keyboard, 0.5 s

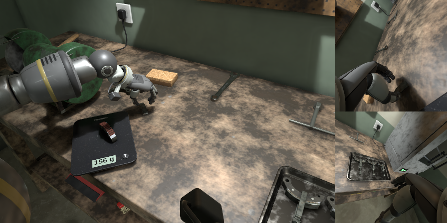R 114 282 36, 0 100 0, 98 0 19, 81, tips 13 -10 103, 18 89 104, 3 90 105, -11 90 102, -24 88 86. L -101 457 618, -8 97 25, -94 0 -33, 30, tips 13 -18 105, 19 -61 105, 5 -61 105, -8 -34 55, -18 -33 50. Camera 497, -3 63 78, 100 5 0

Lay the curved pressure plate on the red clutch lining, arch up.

L> a1 f17 q1 x1
